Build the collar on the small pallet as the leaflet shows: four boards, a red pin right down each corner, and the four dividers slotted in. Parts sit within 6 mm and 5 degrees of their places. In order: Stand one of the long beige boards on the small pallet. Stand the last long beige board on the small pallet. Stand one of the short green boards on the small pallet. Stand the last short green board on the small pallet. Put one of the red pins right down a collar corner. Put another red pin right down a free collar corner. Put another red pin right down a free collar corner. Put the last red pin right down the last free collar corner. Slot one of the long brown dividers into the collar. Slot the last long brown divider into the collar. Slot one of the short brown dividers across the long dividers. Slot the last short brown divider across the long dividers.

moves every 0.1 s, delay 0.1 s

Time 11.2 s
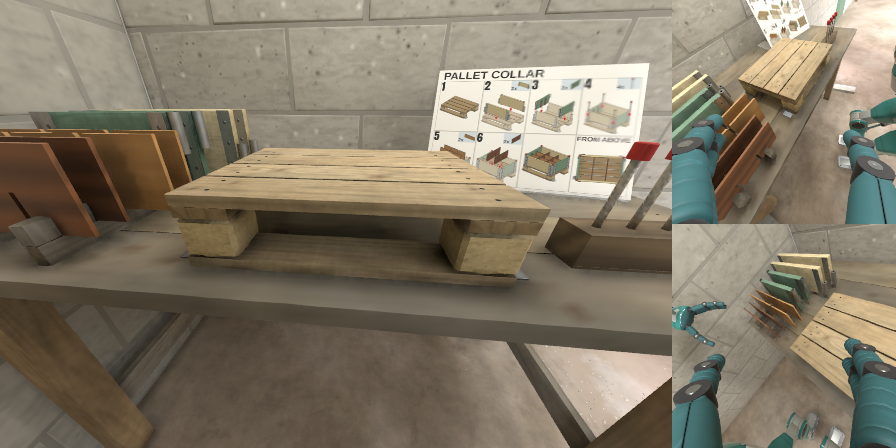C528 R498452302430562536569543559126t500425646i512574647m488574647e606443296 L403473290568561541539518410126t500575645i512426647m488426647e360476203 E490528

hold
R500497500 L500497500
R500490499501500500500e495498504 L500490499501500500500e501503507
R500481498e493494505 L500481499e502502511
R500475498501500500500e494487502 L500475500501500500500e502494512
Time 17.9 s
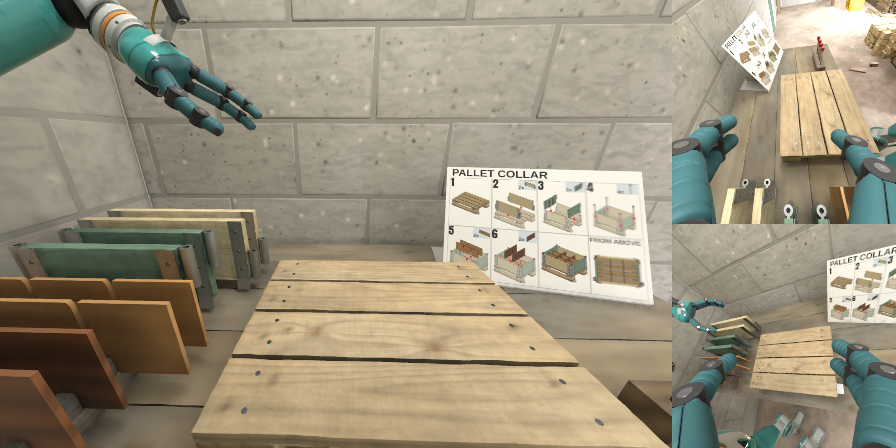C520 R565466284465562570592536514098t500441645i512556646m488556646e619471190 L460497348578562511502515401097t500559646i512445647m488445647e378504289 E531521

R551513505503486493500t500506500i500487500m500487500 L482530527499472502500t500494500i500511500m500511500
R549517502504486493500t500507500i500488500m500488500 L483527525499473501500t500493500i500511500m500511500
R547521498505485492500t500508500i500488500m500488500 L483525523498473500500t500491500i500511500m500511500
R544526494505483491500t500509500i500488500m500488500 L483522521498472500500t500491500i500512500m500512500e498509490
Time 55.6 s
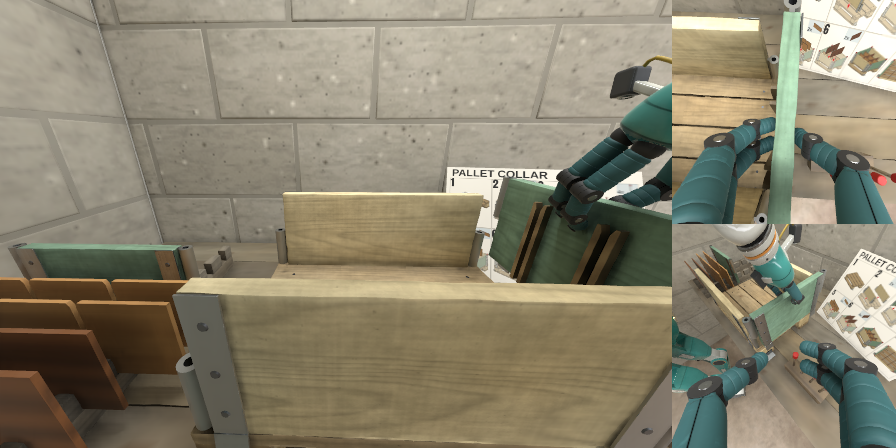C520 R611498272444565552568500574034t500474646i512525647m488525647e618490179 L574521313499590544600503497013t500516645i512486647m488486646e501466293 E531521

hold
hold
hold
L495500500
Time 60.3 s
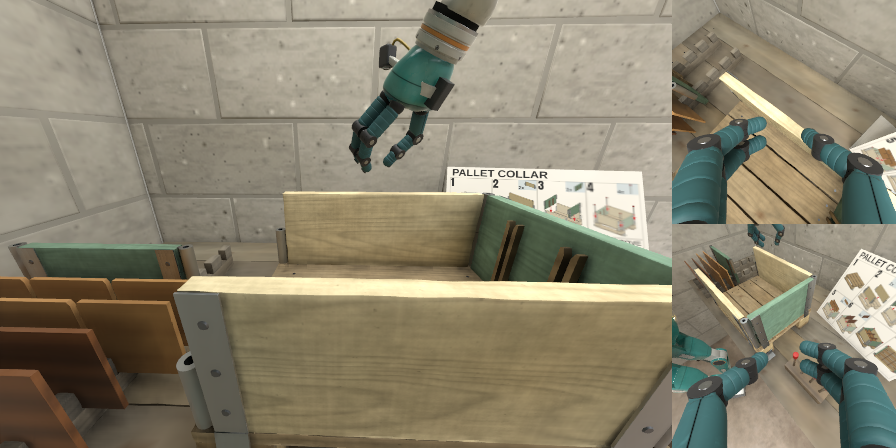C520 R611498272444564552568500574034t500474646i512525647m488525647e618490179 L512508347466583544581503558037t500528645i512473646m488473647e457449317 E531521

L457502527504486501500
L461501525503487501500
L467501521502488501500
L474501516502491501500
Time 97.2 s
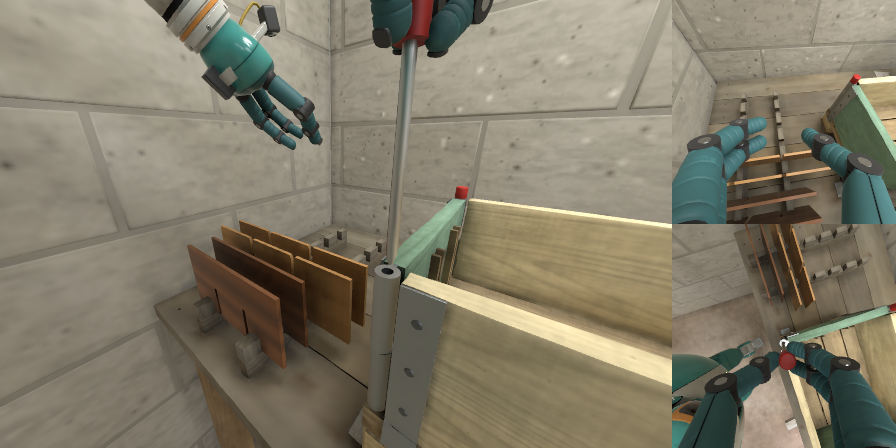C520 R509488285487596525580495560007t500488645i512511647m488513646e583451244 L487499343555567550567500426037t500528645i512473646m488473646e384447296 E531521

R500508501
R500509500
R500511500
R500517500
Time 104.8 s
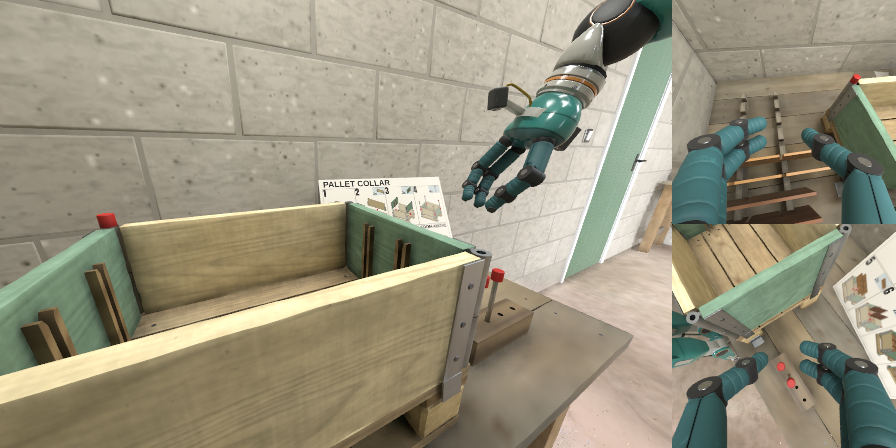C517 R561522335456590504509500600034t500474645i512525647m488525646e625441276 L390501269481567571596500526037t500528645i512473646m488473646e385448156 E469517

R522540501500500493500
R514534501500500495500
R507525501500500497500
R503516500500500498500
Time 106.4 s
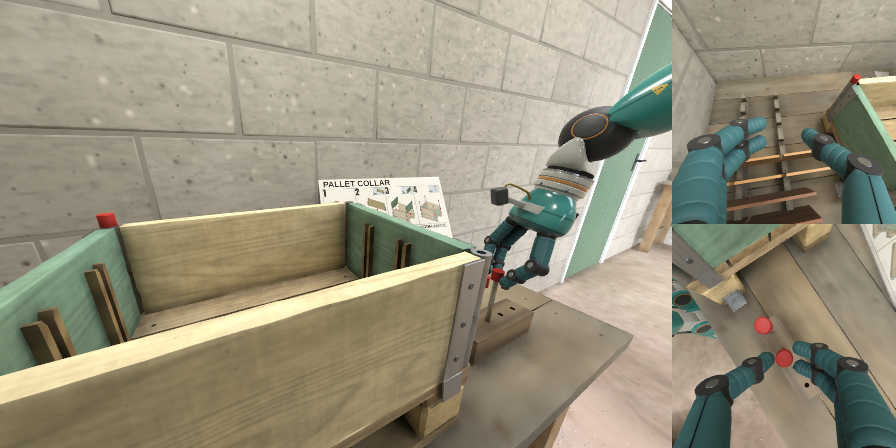C517 R571551335467594503509500600018t500482645i512516647m488517646e625451284 L390501269481567571596500526037t500528645i512473646m488473646e385448156 E469517

Rt500504500i500495500m500496500
Rt500504500i500494500m500496500
Rt500499500i500500499m500496500
Ri500500499m500496500
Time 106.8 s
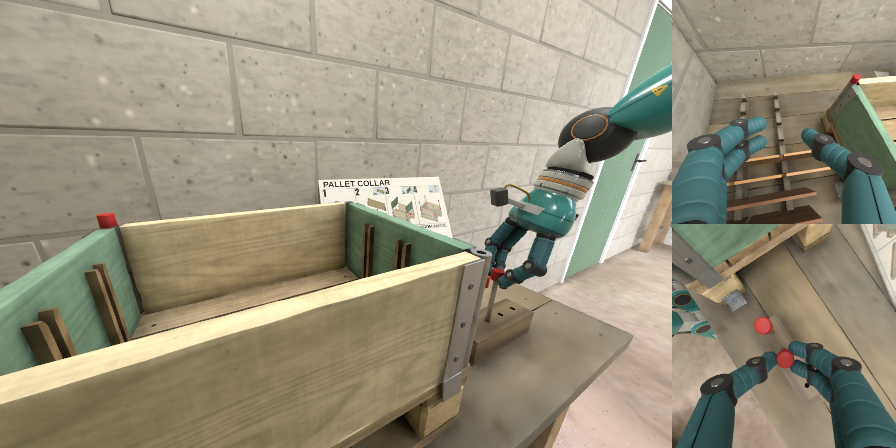C517 R571550335467594503509500600011t500485646i512513648m488513646e625451284 L390501269481567571596500526037t500528645i512473646m488473646e385448156 E469517

Rm500495500
R500499500t500505499i500496499m500499500
R500492500t500512496i500491497m500496498
R500484500t500514495i500490497m500494497
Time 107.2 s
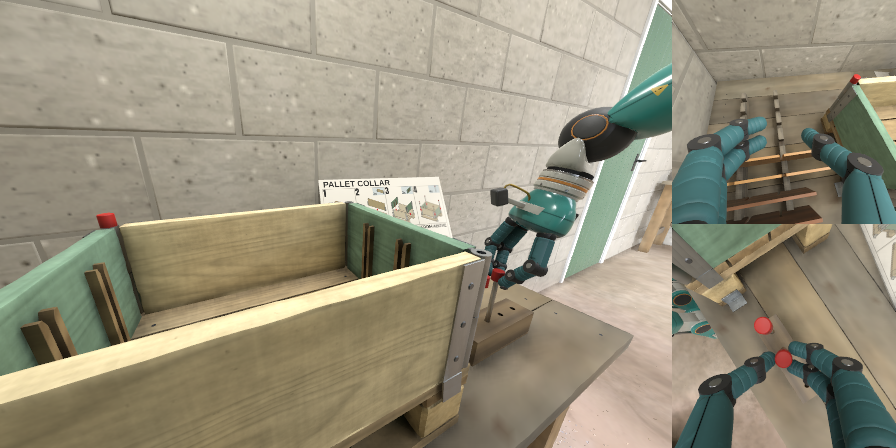C517 R571550335467594503509500600010t500484646i512512647m488510647e625450283 L390501269481567571596500526037t500528645i512473646m488473646e385448156 E469517

R500474500t500511495
R500467501t500511496i500489496m500493497
R497461506
R493460512
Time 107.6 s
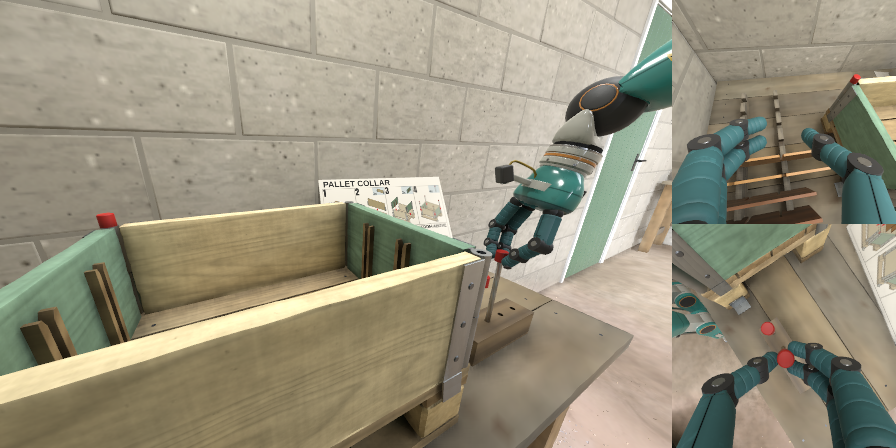C517 R571538336467594503509499600008t500486645i512512647m488510646e625444279 L390501269481567571596500526037t500528645i512473646m488473646e385448156 E469517

R486462522
R481465532
R478467536t500511495i500488495
R477467535t500513494i500487495m500492497
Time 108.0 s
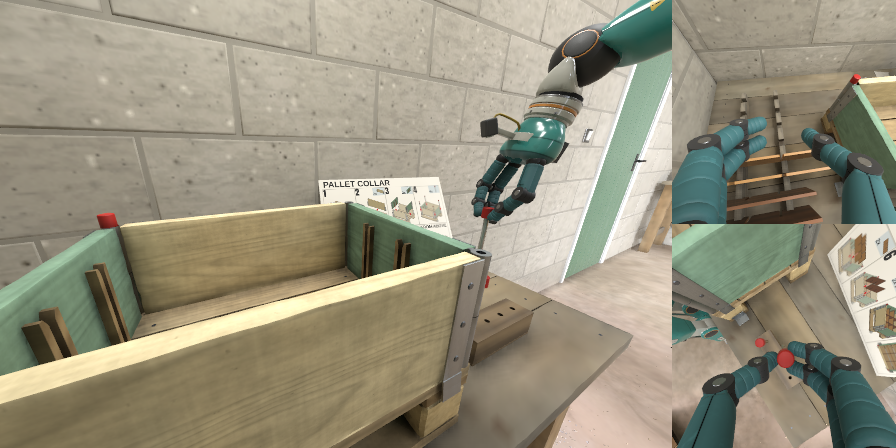C517 R564521347467594503509500600007t500486645i512512647m488509646e623451286 L390501269481567571596500526037t500528645i512473646m488473646e385448156 E469517

R474465529t500514493i500486494m500491496e483521530
R472462523500502500500t500515493i500485494
R469459515500503499500
R468460507500504499500
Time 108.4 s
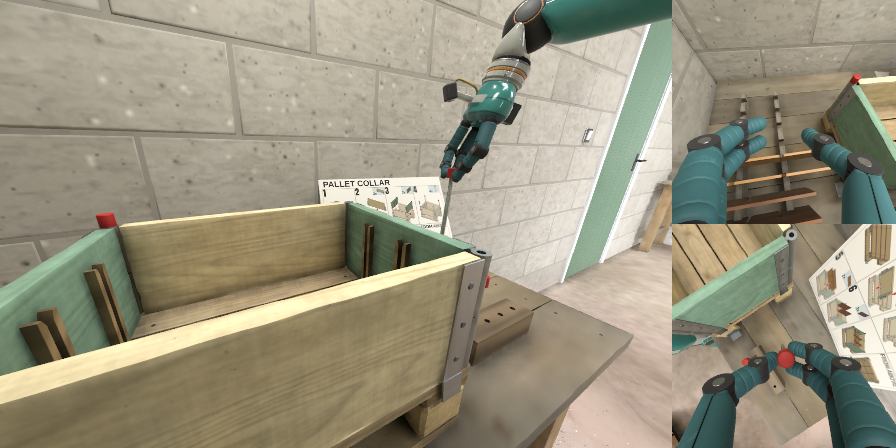C517 R553505359467594503511500599006t500487645i512512647m488508645e614458298 L390501269481567571596500526037t500528645i512473646m488473646e385448156 E469517

R467459503501504499500
R466460503501505499500
R462464504501507499500
R458470504501510498500
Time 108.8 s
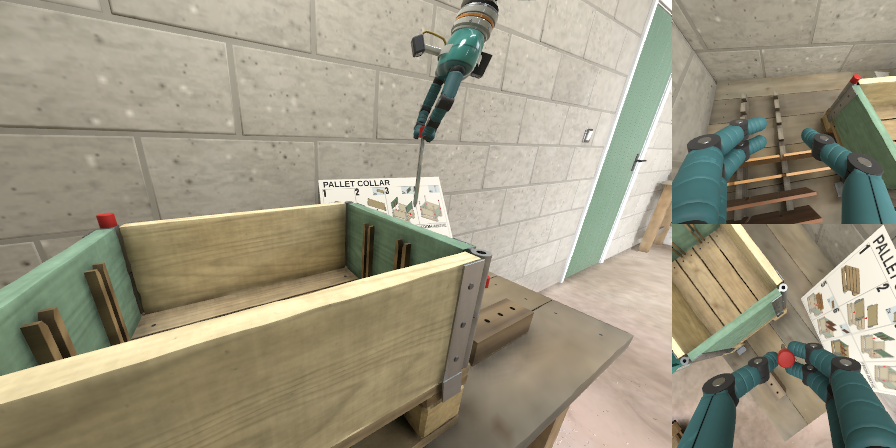C517 R538488361469595506518499598006t500487645i512512647m488508645e602458308 L390501269481567571596500526037t500528645i512473646m488473646e385448156 E469517

R453481505501514497500
R451490506501516497500
R458497506501515497500i500484493m500493497
R466501504501513498500t500512495i500486494m500495498
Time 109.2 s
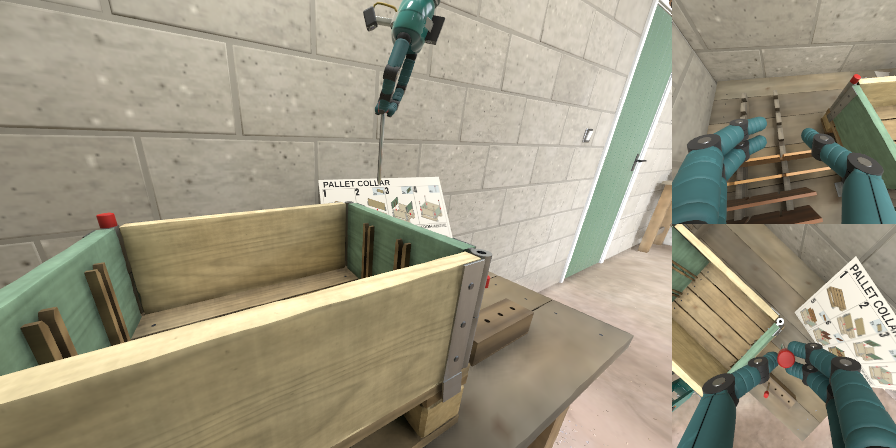C517 R518480364475596513538497593006t500487645i512512647m488508645e584456316 L390501269481567571596500526037t500528645i512473646m488473646e385448156 E469517

R477507503501509498500t500509496i500488495m500496499
R485510502501505499500
R492511501501503500500t500510496
R497510501
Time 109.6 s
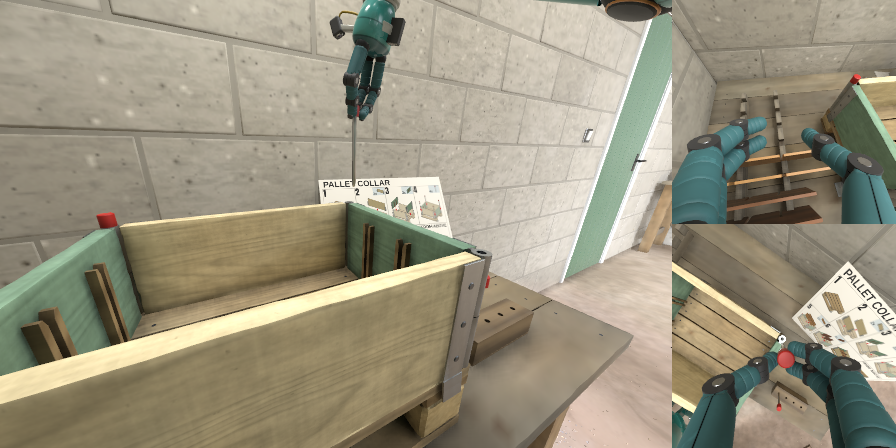C517 R509483365480596517549495587007t500486645i512512647m488509646e578457318 L390501269481567571596500526037t500528645i512473646m488473646e385448156 E469517

R499507500
R499505500
R500504500
R500503500
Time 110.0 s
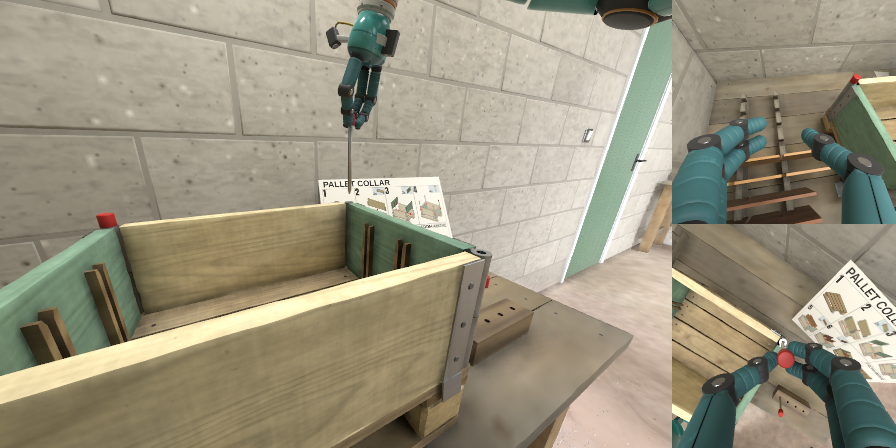C517 R508486365480596518549495587007t500486645i512512647m488508646e578458318 L390501269481567571596500526037t500528645i512473646m488473646e385448156 E469517

R500502500
hold
R500501500
hold
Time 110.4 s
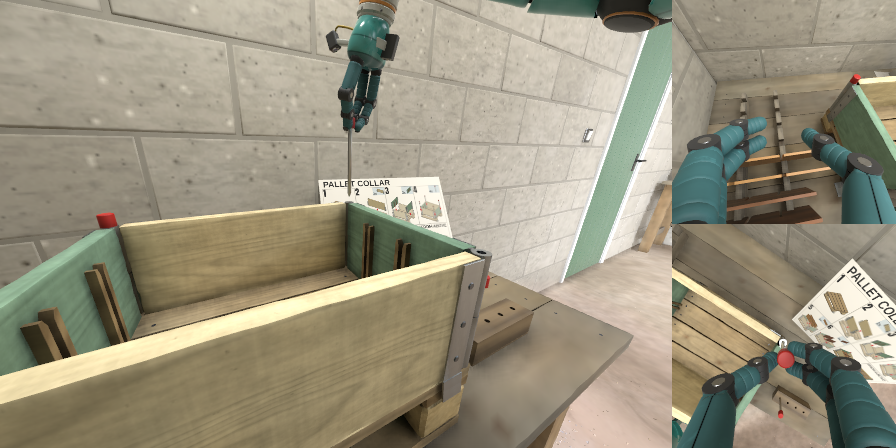C517 R508487365479596518549495587007t500486645i512512647m488508646e578459318 L390501269481567571596500526037t500528645i512473646m488473646e385448156 E469517

R500501500
hold
hold
hold
R501504501500501500500
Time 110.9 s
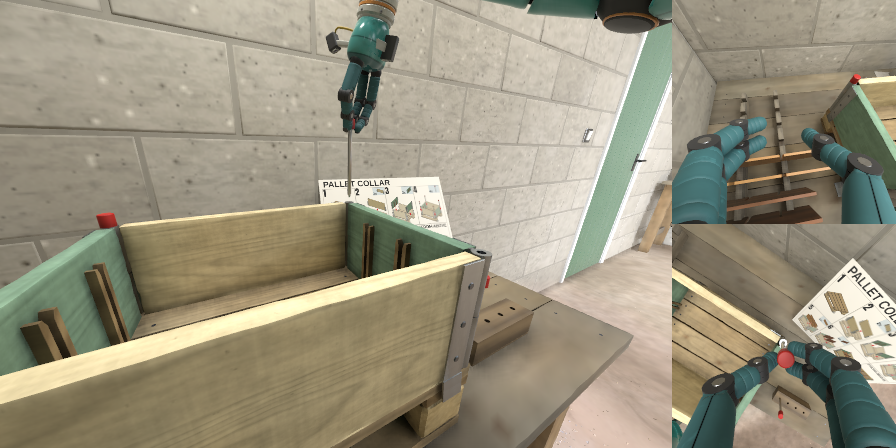C517 R508488365479596518549495587007t500486645i512512647m488508646e579459318 L390501269481567571596500526037t500528645i512473646m488473646e385448156 E469517

R501508502
R501509501
R500508500
R500510500i500487495m500497499
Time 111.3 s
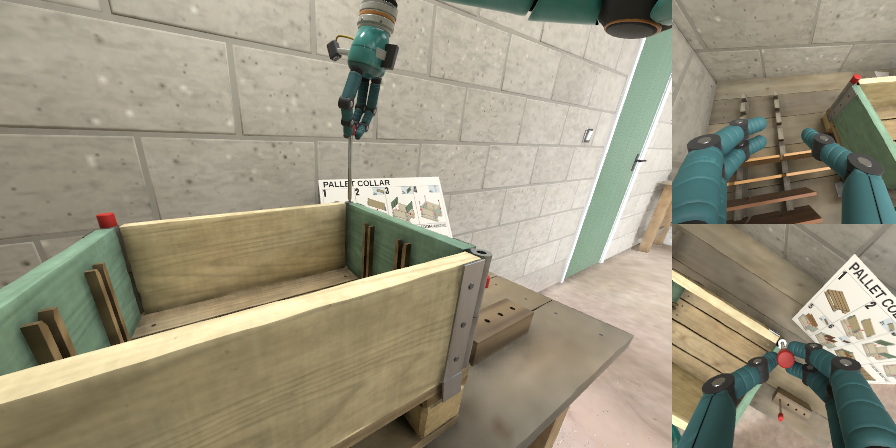C517 R508491366480596518550495587007t500486645i512512647m488508646e579460318 L390501269481567571596500526037t500528645i512473646m488473646e385448156 E469517

R500512500
R500517500
R500522500
R500526500
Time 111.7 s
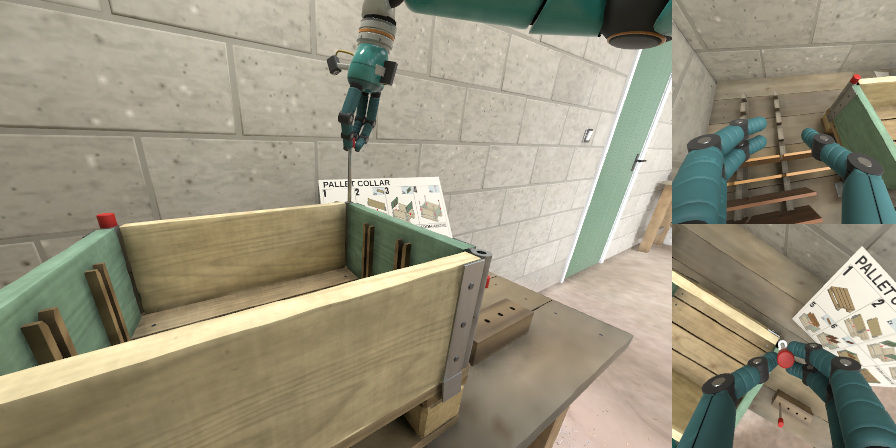C517 R509499366480596518550495587007t500486645i512512647m488509646e581464318 L390501269481567571596500526037t500528645i512473646m488473646e385448156 E469517

R500525500
R500521500
R500518500
R500518500
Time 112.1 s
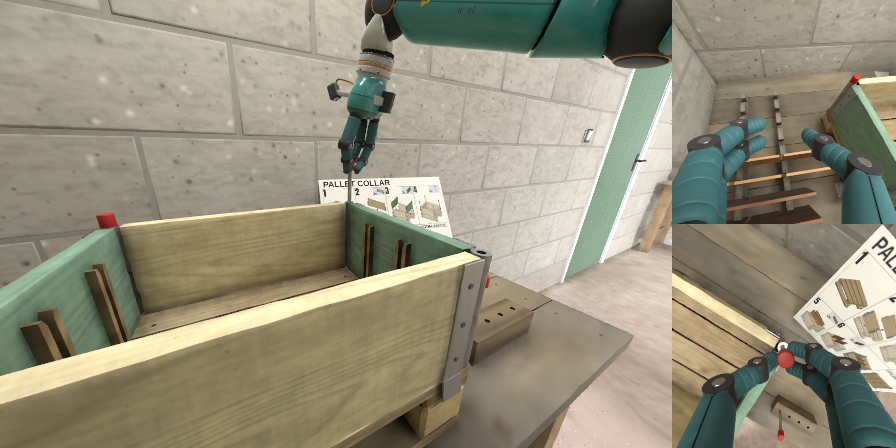C517 R509508366480596518550494587007t500486645i512512647m488509646e583468318 L390501269481567571596500526037t500528645i512473646m488473646e385448156 E469517

R500520500e503505500
R500523500e503506500
R500524500
R500520500
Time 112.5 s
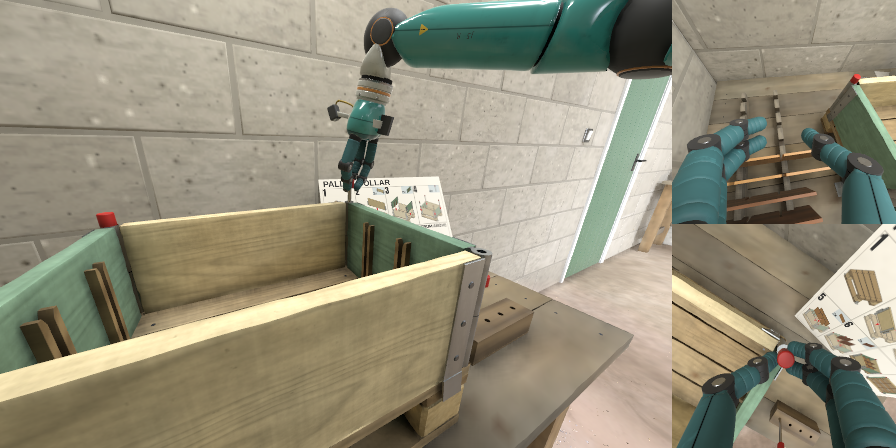C517 R509518366480596518550495587007t500486645i512512647m488509646e584471318 L390500269481567571596500526037t500528645i512473646m488473646e385448156 E469517

R500515500
R500508500
Ri500486494
Rt500512495i500484493m500495498
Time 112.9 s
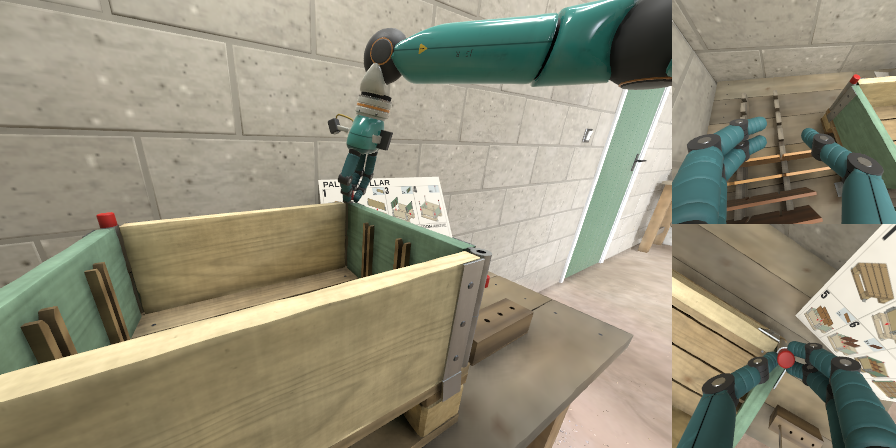C517 R508521366479596518550495587007t500487645i512512647m488509646e584472318 L390500269481567571596500526037t500528645i512473646m488473646e385448156 E469517

Rt500513494i500483492m500494497
R500504500t500511496i500487494m500495498
Rt500504499i500496499m500498500
Rt500499500i500501500m500501500
Rt500497500i500502500m500502500
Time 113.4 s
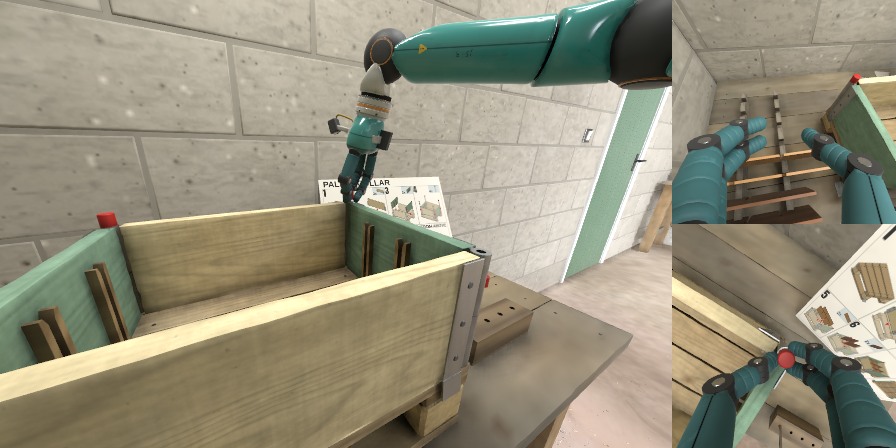C517 R508521366479596518550495587008t500487645i512513647m488509646e584472318 L390501269481567571596500526037t500528645i512473646m488473646e385448156 E469517

Rt500496500i500503500m500504500
Rt500495501i500503500m500505501
Rt500494501i500503499
Rt500493501m500503500
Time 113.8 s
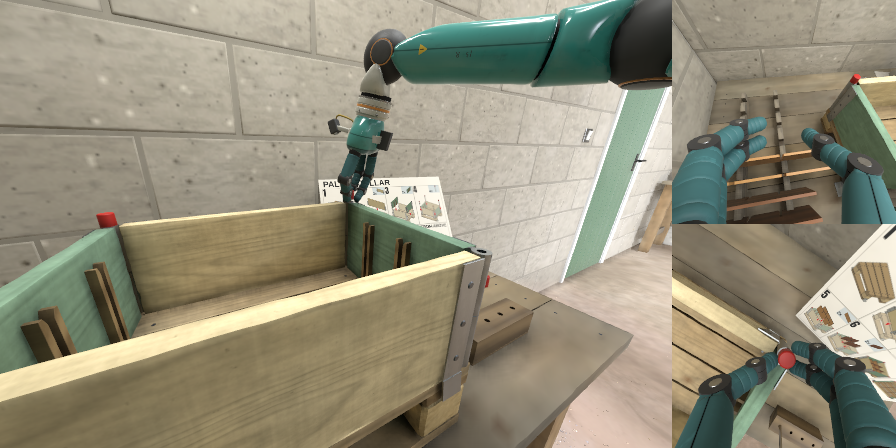C517 R509522366479596518550495587013t500485644i512517647m488513646e584472318 L390500269481567571596500526037t500528645i512473646m488473646e385448156 E469517

Rt500493502i500501500
Rt500492503
Rt500492503
Rt500491503
hold
Rt500491503m500499500
Rt500490503
R499501499t500485503i500505500m500506500
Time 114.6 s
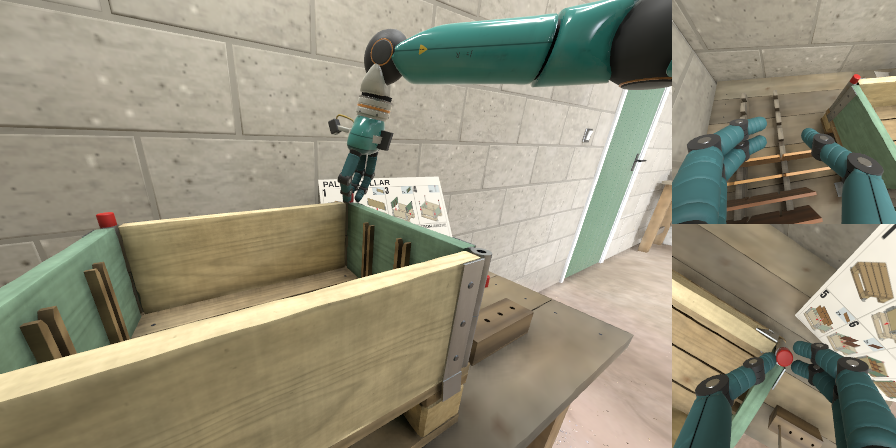C517 R509522366479596518550494587016t500483644i512518647m488515646e584472318 L390500269481567571596500526037t500528645i512473646m488473646e385448156 E469517

R498495499t500480503i500507500m500510501
R499486498t500481503
R506474495500498501500t500500499
R516470489500496503500t500507499
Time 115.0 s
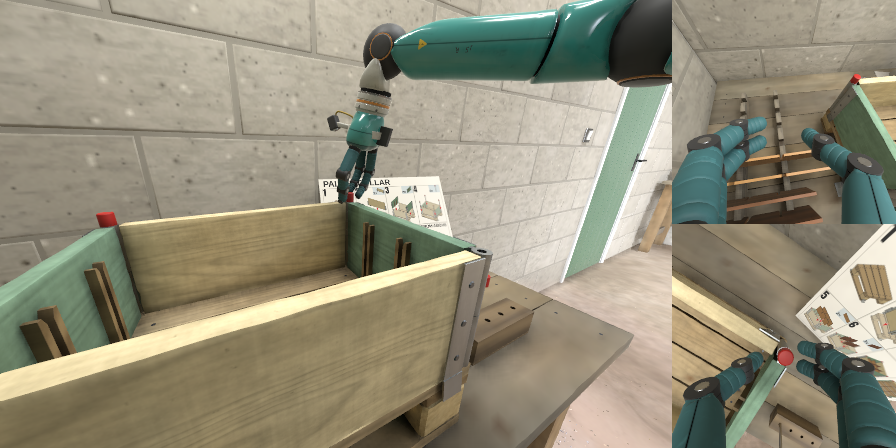C517 R509517365479596518549495587042t500465647i512524647m488523647e586470317 L390500269481567571596500526037t500528645i512473646m488473646e385448155 E469517

R529478481501492505500t500508499
R539490474501489507500m500501500
R544497470500487509500
R544499469500487509500t500501500
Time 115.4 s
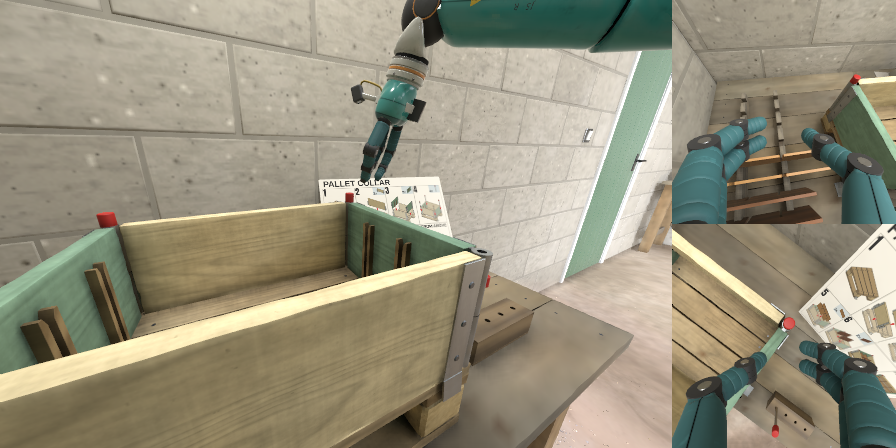C517 R522509356469594516538497592035t500473646i512525647m488524647e606464306 L390500269481567571596500526037t500528645i512473646m488473646e385448155 E469517

R544500469501487508500
R544501469501487508500
R543504471500488507500
R542510473500489505500
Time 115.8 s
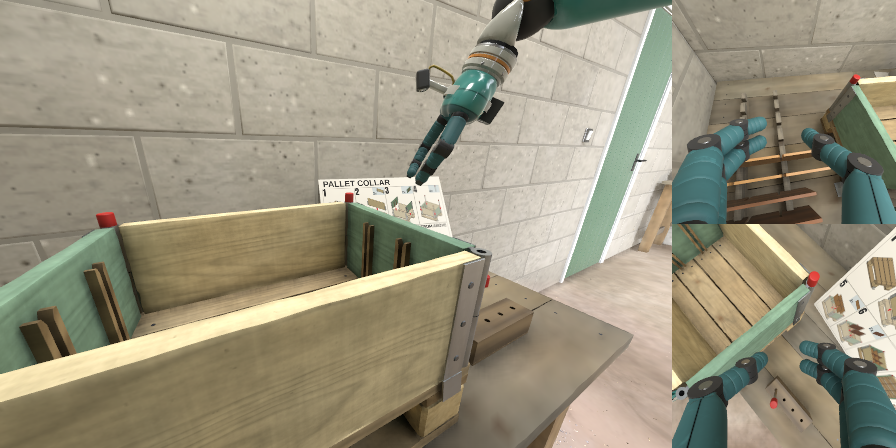C517 R541509342455589510520499598034t500474646i512525647m488525647e623448284 L390500269481567571596500526037t500528645i512473646m488473646e385448155 E469517

R537523479499492500500e507477472
R532535485499495495500
R524543490499497491500
R520546494499499490500
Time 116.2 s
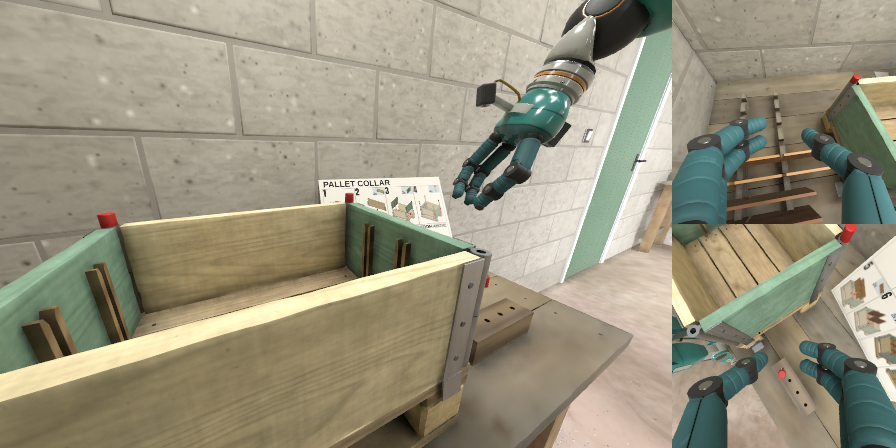C517 R556521333457590505509499600034t500474646i512525647m488525647e625441277 L390500269481567571596500526037t500528645i512473646m488473646e385448156 E469517

R513543496499500492500
R508535498500500495500
R504525499500500497500
R502516500
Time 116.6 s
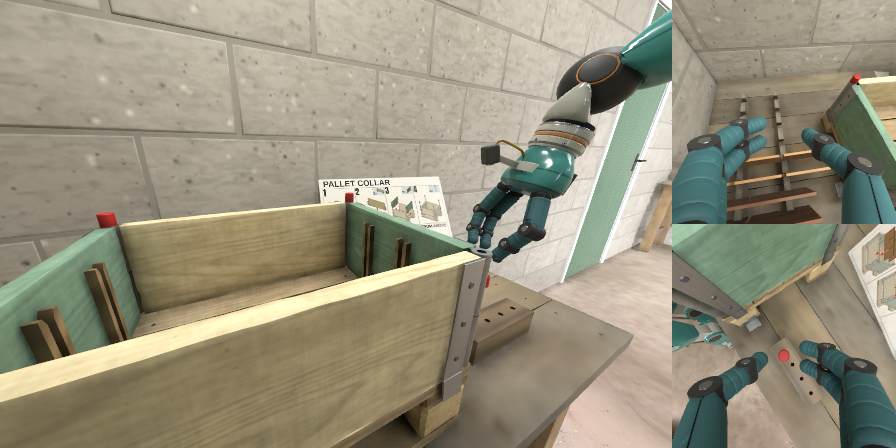C517 R561538331466594503508500600034t500474646i512525647m488525647e624446281 L390500269481567571596500526037t500528645i512473646m488473646e385448155 E469517

R501508500
R501504500
hold
hold
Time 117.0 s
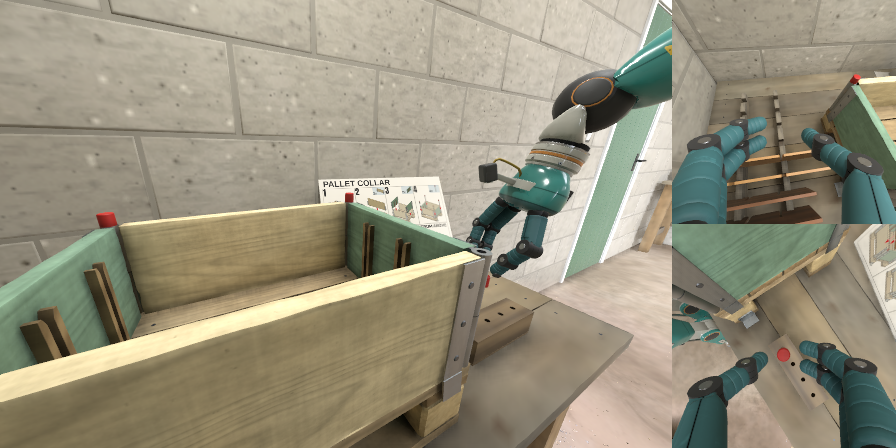C517 R562541331466594503509500600034t500474646i512525647m488525647e624448282 L390500269481567571596500526037t500528645i512473646m488473646e385448156 E469517

hold
R500507499500500499500t500506500i500494500m500495500
R500514498
R500518498t500506500i500494500m500495500
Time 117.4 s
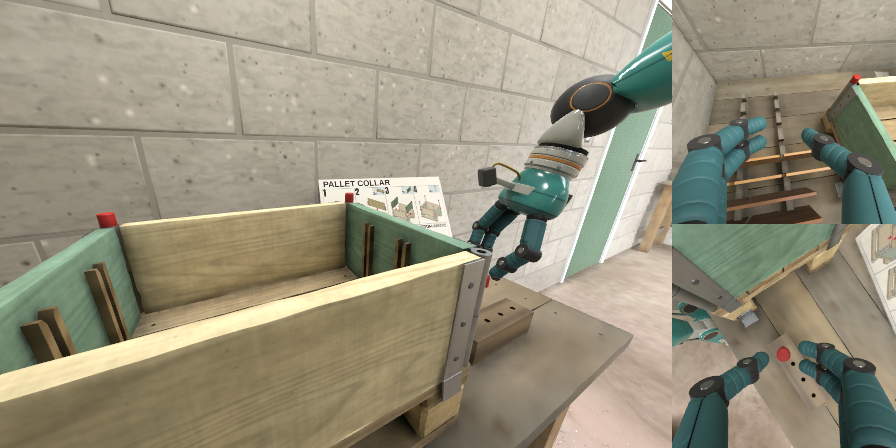C517 R562544331467594503509500600027t500478646i512521647m488522647e624449283 L390500269481567571596500526037t500528645i512473646m488473646e385448156 E469517

R500517500t500506500i500494500m500495500
R500512500499500500500t500506500i500494500m500495500
R499506500t500506500i500494500m500495500
R500502500t500506500i500494500m500495500
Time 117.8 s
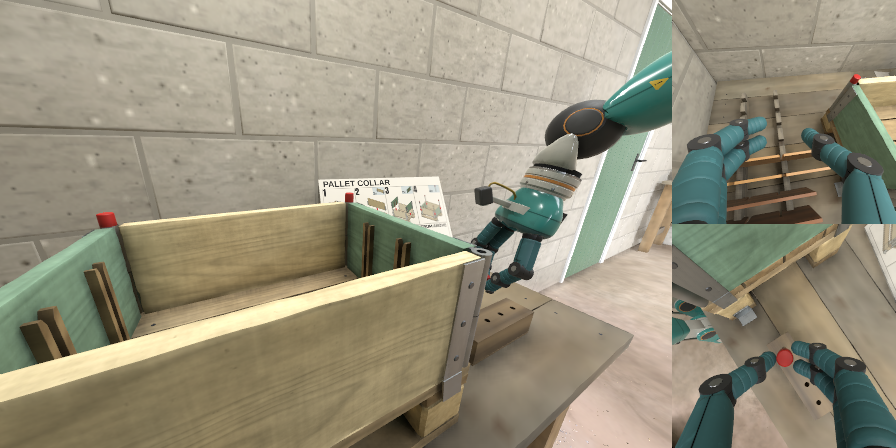C517 R562550331467594502508501600014t500485646i512515647m488516647e624452285 L390500269481567571596500526037t500528645i512473646m488473646e385448156 E469517

R500501500t500506500i500494500m500495500
Rt500500499i500499499m500495500
Rt500503498i500496498m500499499
Rt500509496i500492497m500495498
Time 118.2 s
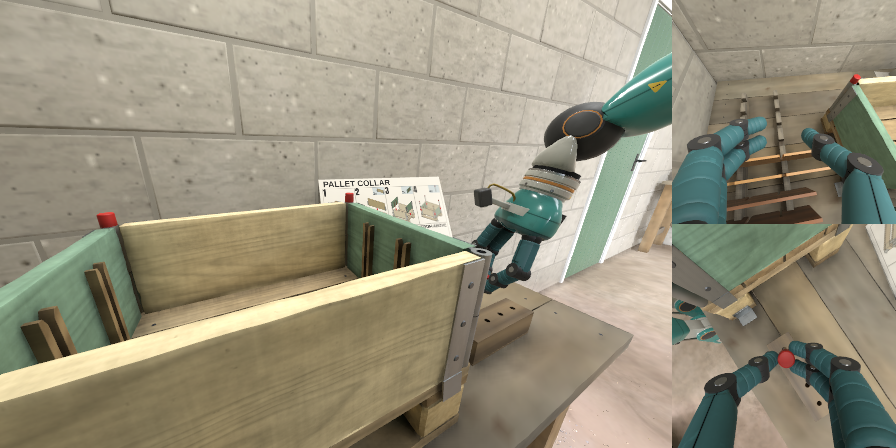C517 R562550331467594502508500600010t500486646i512513647m488513647e624453285 L390500269481567571596500526037t500528645i512473646m488473646e385448156 E469517

Rt500516494i500488496m500492497
Rt500514495i500489496m500492497
R500498500
R500492500t500512495i500488495
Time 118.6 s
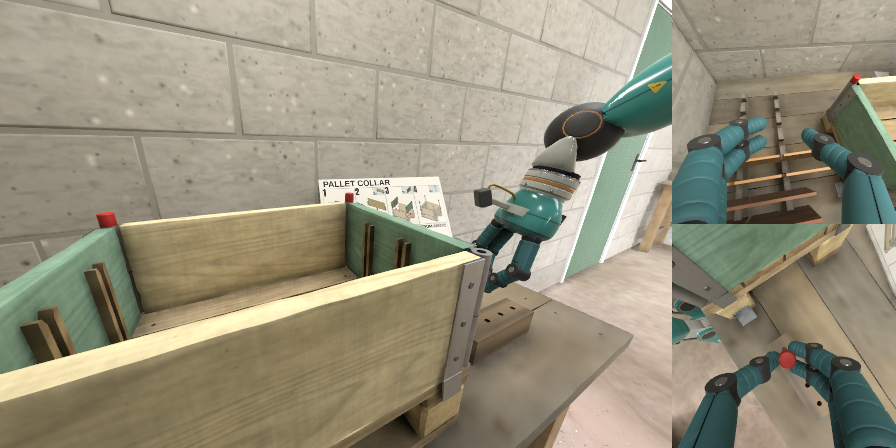C517 R562550331467594502509501600008t500488646i512513647m488513647e624452285 L390500269481567571596500526037t500528645i512473646m488473646e385448156 E469517

R500484501
R500476501
R500469500m500491496
R500461500t500514494i500486495m500490496
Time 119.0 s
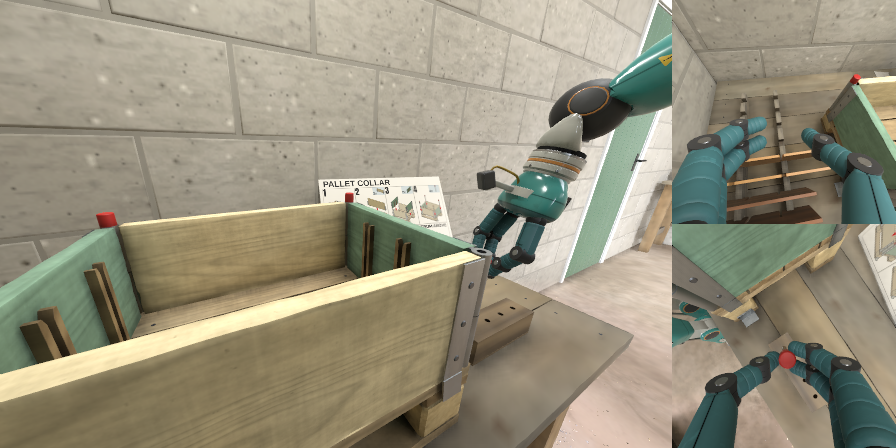C517 R562540331467594503509500600007t500488646i512513647m488512646e624447282 L390500269481567571596500526037t500528645i512473646m488473646e385448155 E469517

R500456500t500516493i500485494m500489495
R500452500t500516492m500488495
R500450499500499501500
R499449498
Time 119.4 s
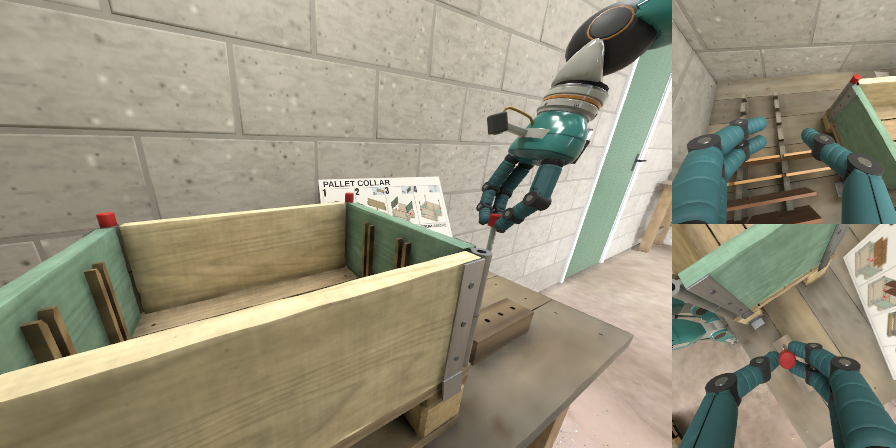C517 R562519331467594503508500600007t500489645i512512647m488512646e625438274 L390500269481567571596500526037t500528645i512473646m488473646e385448156 E469517

R496449496500498500500e503493487
R491451492500495500500
R486453487500492500500
R483455483501489499500
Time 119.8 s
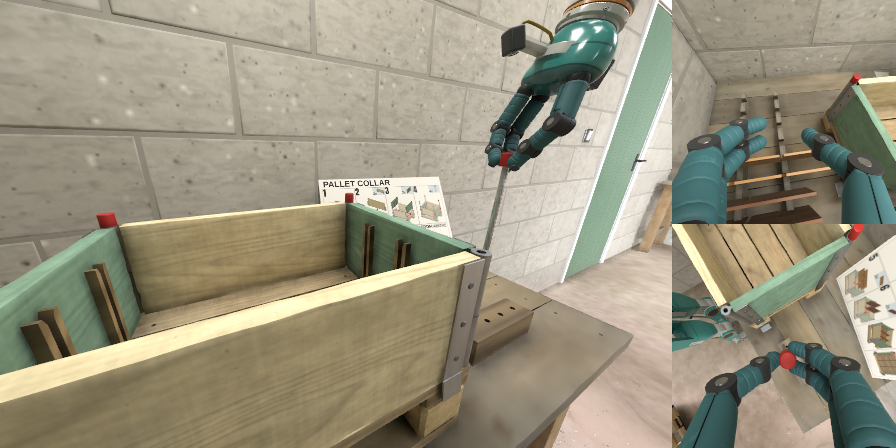C517 R558497327467594501501499600006t500489645i512512647m488512646e625436270 L390500269481567571596500526037t500528645i512473646m488473646e385448156 E469517

R481458481501487499500
R479464478501483499500
R478471476502478499500
R480484476502475499500
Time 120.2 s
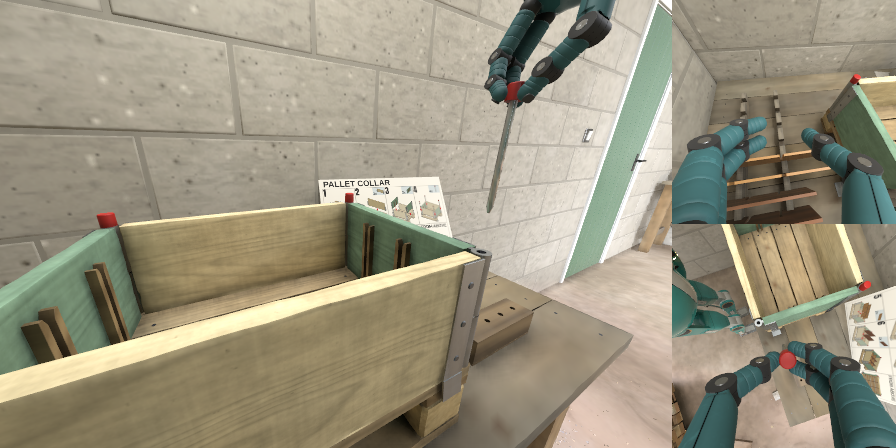C517 R549481318469595496476497597006t500489645i512512647m488512646e625439275 L390501269481567571596500526037t500528645i512473646m488473646e385448156 E469517

R482494478502474499500
R484498480501474499500
R486500481501476499500
R488502484501480499500
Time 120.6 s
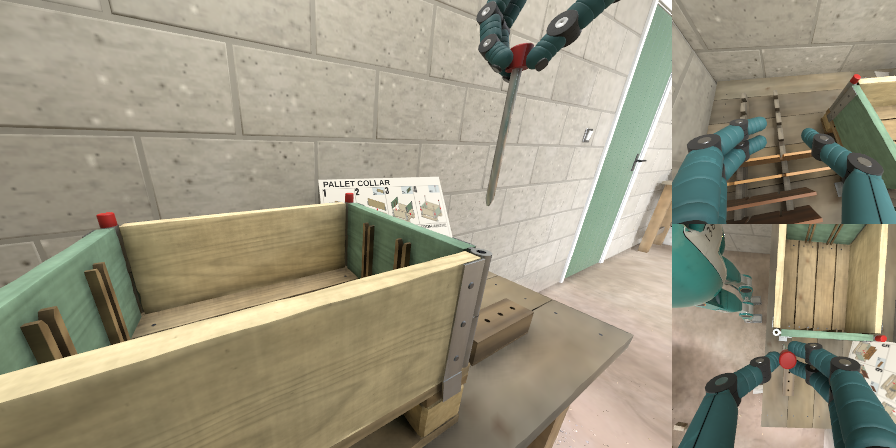C517 R542480308474596487441495581006t500489645i512512647m488512646e621447286 L390501269481567571596500526037t500528645i512473646m488473646e385448156 E469517

R491504487501485499500
R493508491501489500500
R496511494500493500500
R498511497
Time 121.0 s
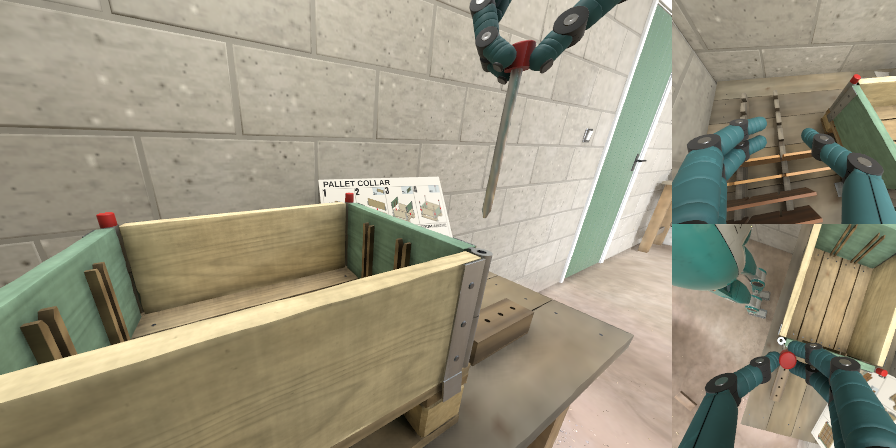C517 R539483304478596484427495568006t500489645i512512647m488512646e619450291 L390500269481567571596500526037t500528645i512473646m488473646e385448156 E469517

R499508499500499500500
R500506500
R500505500
R500504500
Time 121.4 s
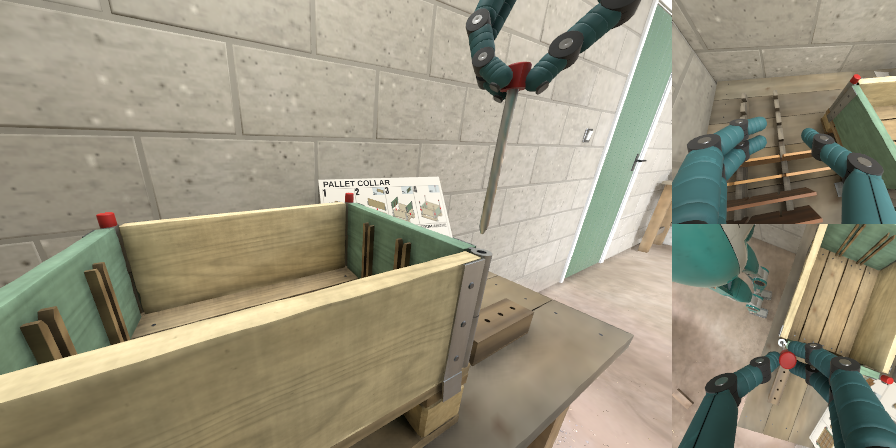C517 R539486304478596484427495568006t500489645i512512647m488512646e620450290 L390500269481567571596500526037t500528645i512473646m488473646e385448156 E469517

Rt500515493i500484493
R500501500
R500501500
R500501500
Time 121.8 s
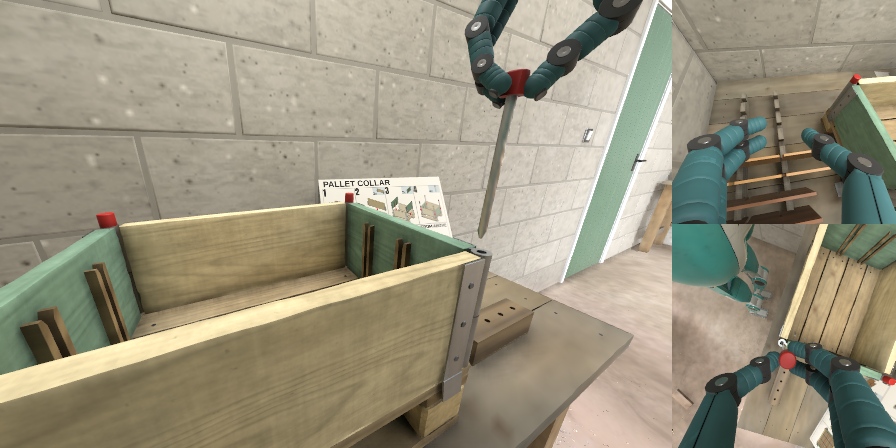C517 R539487304478596484427495568006t500489645i512512647m488512646e620450290 L390500269481567571596500526037t500528645i512473646m488473646e385448156 E469517

R500501500
hold
hold
R500500500
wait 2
R500504499
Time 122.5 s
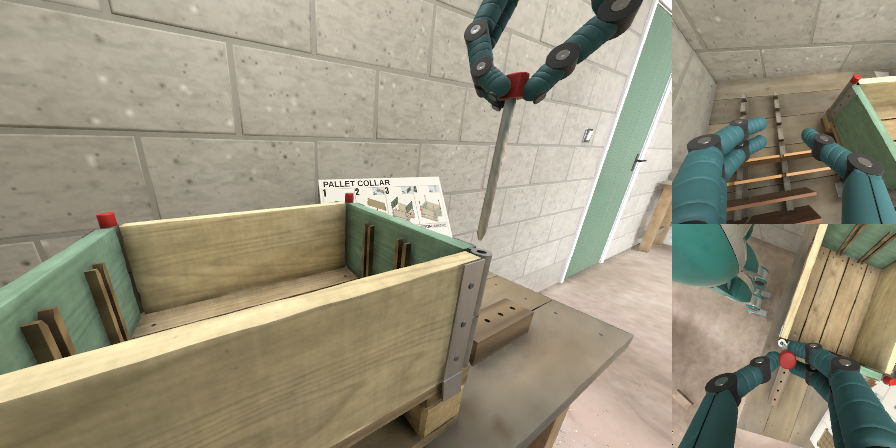C517 R539487304478596484427495568006t500489645i512512647m488512646e620450290 L390500269481567571596500526037t500528645i512473646m488473646e385448156 E469517

R500508498499500500500
R500509498
R500509499
R500509500
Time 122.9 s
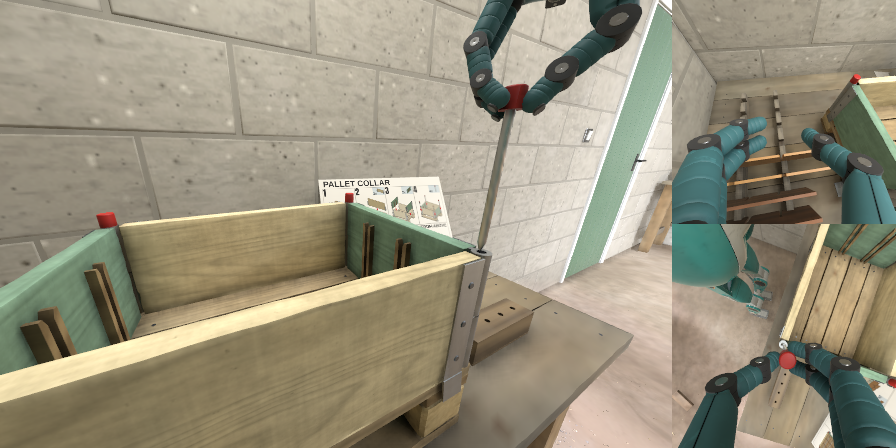C517 R539490303478596483427495568006t500489645i512512647m488512646e621450289 L390500269481567571596500526037t500528645i512473646m488473646e385448156 E469517

R500510500
R500516500
R500522500
R500525500
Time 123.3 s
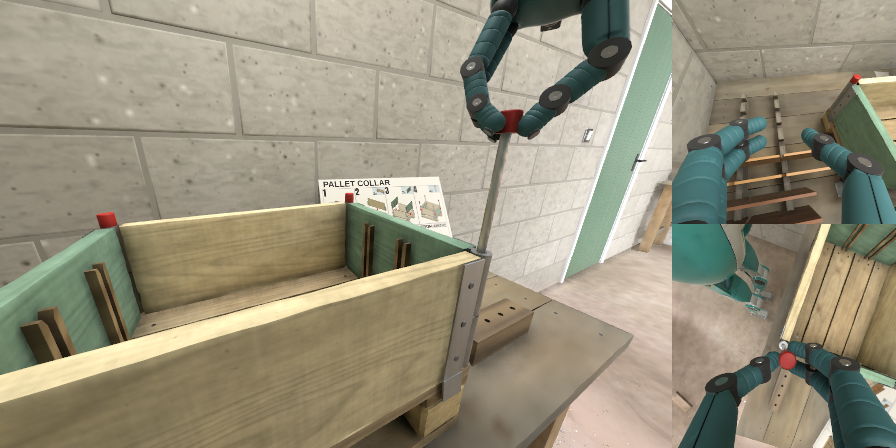C517 R539497303478596483427495568006t500489645i512512647m488512646e621449287 L390500269481567571596500526037t500528645i512473646m488473646e385448156 E469517

R500525500
R500522500
R500519500500500500500
R500518500
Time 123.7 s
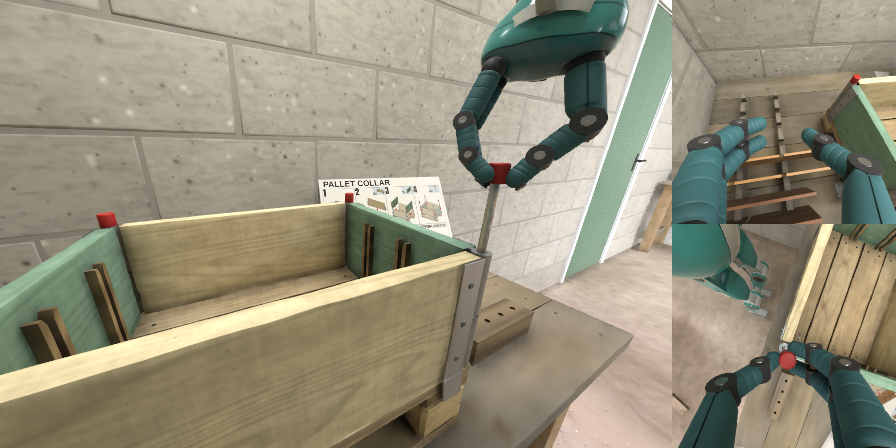C517 R539507303478596482427496568006t500489645i512512647m488512646e622450287 L390500269481567571596500526037t500528645i512473646m488473646e385448156 E469517

R500518500
R499521501
R500524500
R500520500
